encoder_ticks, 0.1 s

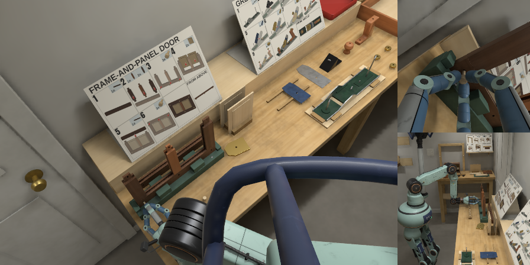R joints -50 66 115 30 -90 58, 466 389 913, 94 34 -6, 32 -80 50, 9, tips 0 -13 146, 10 6 146, -10 6 146. Torso joints 322. Base. Camera 26 263 1890, 56 -11 -82, -32 -94 -10
1476,2794,3351,2392,1019,2713,9,0,-13,146,10,6,146,-10,6,146,322,0,0,2048

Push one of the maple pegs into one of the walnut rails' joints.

1481,2796,3342,2387,1026,2709,0,0,-7,143,2,1,142,-3,1,142,322,0,0,2048
